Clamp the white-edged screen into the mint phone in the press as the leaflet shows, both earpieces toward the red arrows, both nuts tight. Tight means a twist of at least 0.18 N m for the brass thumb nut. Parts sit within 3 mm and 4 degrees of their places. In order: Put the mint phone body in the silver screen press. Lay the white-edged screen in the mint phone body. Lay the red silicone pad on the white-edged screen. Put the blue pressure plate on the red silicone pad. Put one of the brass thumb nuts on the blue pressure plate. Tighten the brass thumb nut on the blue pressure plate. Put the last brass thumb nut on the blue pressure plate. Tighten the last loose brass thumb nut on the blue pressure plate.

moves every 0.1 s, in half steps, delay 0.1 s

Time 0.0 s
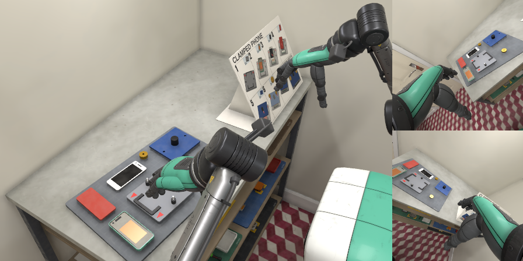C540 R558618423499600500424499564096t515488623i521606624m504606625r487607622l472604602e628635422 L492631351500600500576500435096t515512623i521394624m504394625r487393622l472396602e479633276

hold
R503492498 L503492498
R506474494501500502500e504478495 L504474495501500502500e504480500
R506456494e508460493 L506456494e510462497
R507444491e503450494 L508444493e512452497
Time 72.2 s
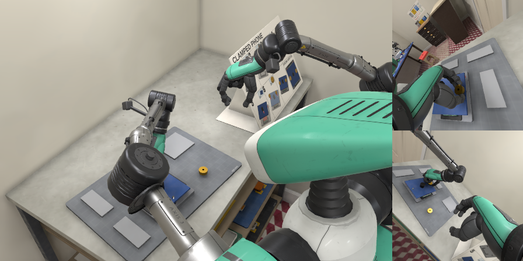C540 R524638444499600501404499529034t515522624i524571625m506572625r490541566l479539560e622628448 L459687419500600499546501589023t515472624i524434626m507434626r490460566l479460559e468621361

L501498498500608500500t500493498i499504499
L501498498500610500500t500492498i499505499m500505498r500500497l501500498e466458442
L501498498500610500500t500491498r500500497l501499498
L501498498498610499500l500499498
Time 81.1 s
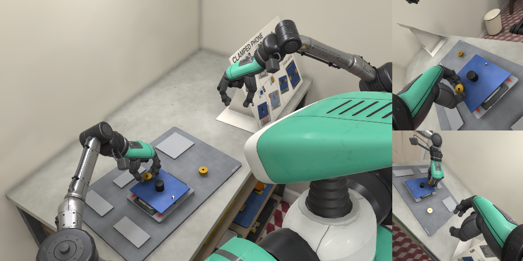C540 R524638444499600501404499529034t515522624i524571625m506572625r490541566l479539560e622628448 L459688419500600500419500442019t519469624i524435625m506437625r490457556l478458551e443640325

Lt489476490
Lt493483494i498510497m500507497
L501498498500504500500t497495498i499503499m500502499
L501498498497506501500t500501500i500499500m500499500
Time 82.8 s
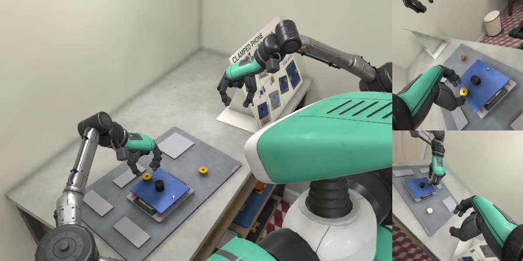C540 R524638444499600501404499529034t515522624i524571625m506572625r490541566l479539560e622628448 L460678419500600499419499442032t516477624i524430625m506429625r490460563l479461556e443636325

L579490525500434500500r500499502e504452483
L587502528500426500500e510442495
L590510527502426501500
L587510528502428501500
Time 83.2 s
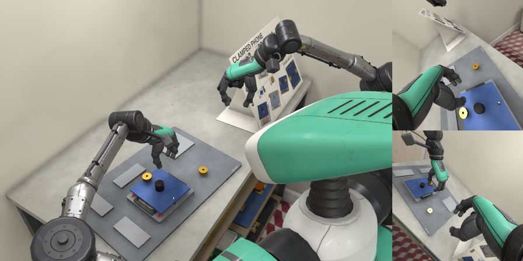C540 R524638444499600501404499529034t515522624i524571625m506572625r490541566l479539560e622628448 L478675425500600498459499409037t515479625i524427625m506427625r490460566l478461559e446623324

L585512527502430501500
L579518525502434501500
L571528523502442501500e552456567
L550542516502458501500e541478558
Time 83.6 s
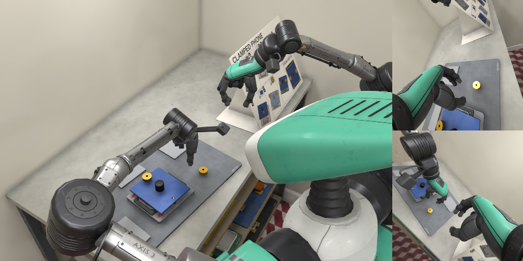C540 R524638444499600501404499529034t515522624i524571625m506572625r490541566l479539560e622628448 L495679431500600499507499400037t515479625i524427625m506427625r490460566l478461559e455612337

L528548509502476501500e523502541
L511540505501488498500e509508523
R498500499 L503532499
L500514500
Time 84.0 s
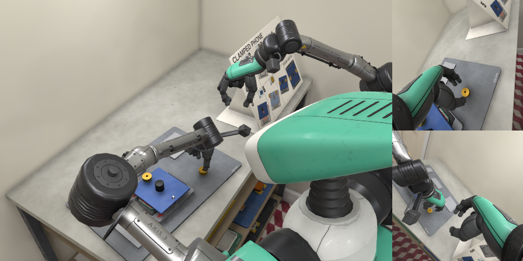C540 R524638444499600501404499529034t515522624i524571625m506572625r490541566l479539560e622628448 L501688433501600499523499403037t515479625i524427625m506427625r490460566l478461559e458613344

hold
hold
hold
L500506500
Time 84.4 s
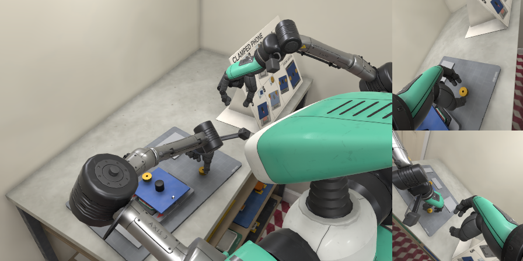C540 R524638444499600501404499529034t515522624i524571625m506572625r490541566l479539560e622628448 L501689433501600499523499403037t515479625i524427625m506427625r490460566l478461559e458613344

L500514500
L500520500
L498524499t500497500i500502500m501503500
L500522500t500495499i499501500m500502499
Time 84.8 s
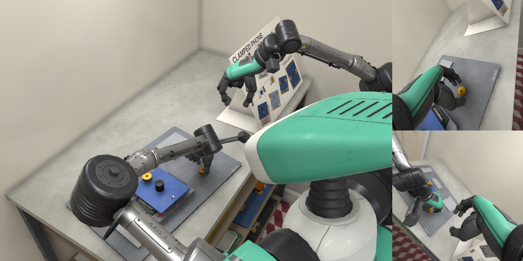C540 R524638444499600501404499529034t515522624i524571625m506572625r490541566l479539560e622628448 L501693433501600499523499403037t515479625i524427625m506427625r490460566l478461559e458615345

L501516498t500491498i499503500m500504499r500500498l501500498
Lt500498500i499500500m500501500r500501500l501500500
L500502500t500497500i500502500m500502500r500500499
L500500500t500504501i501501501m500499501r500500501l500500501
